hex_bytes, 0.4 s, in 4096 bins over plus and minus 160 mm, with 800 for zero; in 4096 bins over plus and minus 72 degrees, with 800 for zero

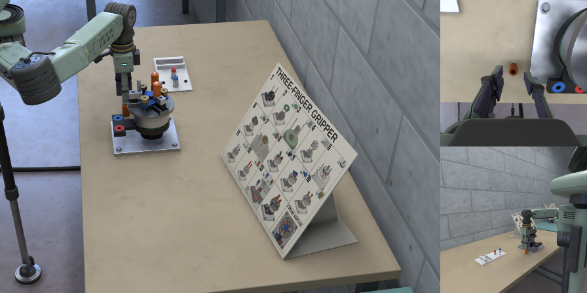R -246 1067 1748, 0 100 0, 19 0 -98, 41. Base. Camera 1139, 1 58 81, 100 -3 0

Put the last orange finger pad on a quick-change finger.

8127FD94F800800800A88800800800
